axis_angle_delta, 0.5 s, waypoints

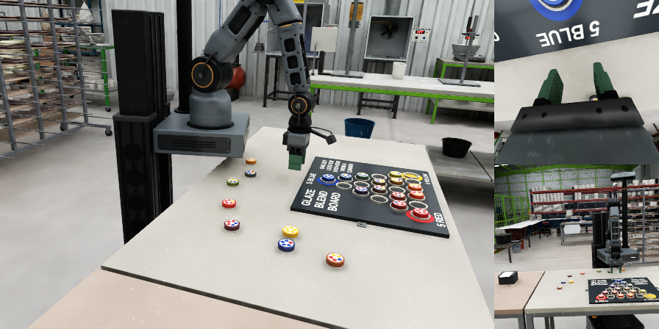R 350 -101 58, 0 0 -100, -25 -97 0, 52. Base. Camera 253 -1229 464, -5 94 -35, 100 7 4

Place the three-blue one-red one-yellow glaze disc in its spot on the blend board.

position: -2.0 0.4 -0.8; rotation: 0.02 0.99 -0.12 0.2
base: 0.0 0.0 0.0
